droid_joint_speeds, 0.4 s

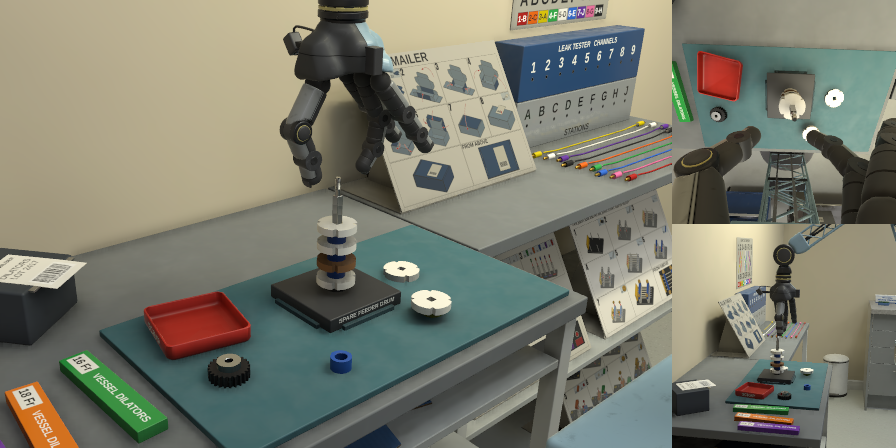R joints 9 15 17 112 -5 54 100, 618 53 220, 0 1 -100, -1 -100 -1, 61, tips 0 -44 176, 30 124 158, 0 41 178, -30 123 158. Torso joints 502. Camera -60 639 505, 70 -60 -38, -65 -76 2

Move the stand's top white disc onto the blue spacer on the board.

[-0.03, 0.22, -0.07, 0.06, -0.07, -0.28, 0.01, 0.59, 0.000, 0.000, 0.000, 0.000, 0.000, 0.000, 0.000, 0.000, 0.000, 0.000, -0.002, 0.002, 0.000]
